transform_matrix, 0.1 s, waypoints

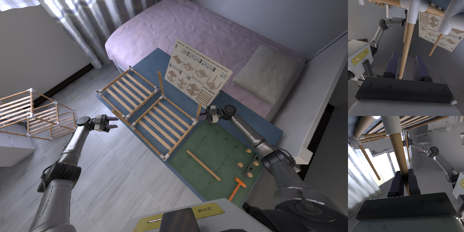R 443 -206 126, 11 99 -11, -99 11 0, 14. L 495 307 110, -11 -99 0, 99 -11 0, 36. Base. Camera 215 -10 785, 36 -6 -93, -17 -98 0
right matrix: -0.015 -0.994 0.106 0.443 -0.109 0.107 0.988 -0.206 -0.994 0.003 -0.110 0.126; gripper: 0.014
left matrix: 0.002 0.993 -0.114 0.495 0.000 -0.114 -0.993 0.307 -1.000 0.002 0.000 0.110; gripper: 0.036
base: 0.000 0.000 0.000

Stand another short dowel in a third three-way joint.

right matrix: 0.002 -0.994 0.107 0.441 -0.006 0.107 0.994 -0.214 -1.000 -0.003 -0.005 0.123; gripper: 0.000
left matrix: 0.002 0.993 -0.114 0.494 0.000 -0.114 -0.993 0.306 -1.000 0.002 0.000 0.110
